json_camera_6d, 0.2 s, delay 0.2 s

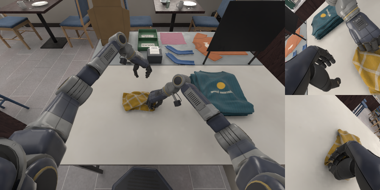R 70 74 718, -1 62 79, -100 -1 0, 0, tips 16 46 120, 21 60 124, 4 59 124, -12 56 122, -28 58 109. L -3 -117 719, 0 61 79, -100 3 -2, 41, tips 14 -19 124, 21 -75 125, 4 -75 125, -13 -76 122, -28 -77 110. Base. Head 5 52. Camera 1429, 0 -61 -79
{"right": {"position": [0.070, 0.074, 0.718], "rotation": [-0.001, 0.787, -0.617, -1.000, -0.005, -0.005], "gripper": 0.000, "thumb": [0.016, 0.046, 0.120], "index": [0.021, 0.060, 0.124], "middle": [0.004, 0.059, 0.124], "ring": [-0.012, 0.056, 0.122], "little": [-0.028, 0.058, 0.109]}, "left": {"position": [-0.003, -0.117, 0.719], "rotation": [0.032, 0.790, -0.613, -0.999, 0.026, -0.020], "gripper": 0.041, "thumb": [0.014, -0.019, 0.124], "index": [0.021, -0.075, 0.125], "middle": [0.004, -0.075, 0.125], "ring": [-0.013, -0.076, 0.122], "little": [-0.028, -0.077, 0.110]}, "base": [0.000, 0.000, 0.000], "head": [0.087, 0.907]}

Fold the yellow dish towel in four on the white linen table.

{"right": {"position": [0.071, 0.050, 0.694], "rotation": [-0.001, 0.786, -0.618, -1.000, -0.018, -0.020], "gripper": 0.000, "thumb": [0.017, 0.056, 0.116], "index": [0.020, 0.050, 0.121], "middle": [0.004, 0.056, 0.123], "ring": [-0.012, 0.055, 0.122], "little": [-0.028, 0.059, 0.109]}, "left": {"position": [-0.003, -0.117, 0.719], "rotation": [0.032, 0.790, -0.613, -0.999, 0.026, -0.020], "gripper": 0.042, "thumb": [0.015, -0.020, 0.124], "index": [0.021, -0.075, 0.125], "middle": [0.004, -0.075, 0.125], "ring": [-0.013, -0.076, 0.122], "little": [-0.027, -0.076, 0.110]}, "base": [0.000, 0.000, 0.000], "head": [0.086, 0.907]}
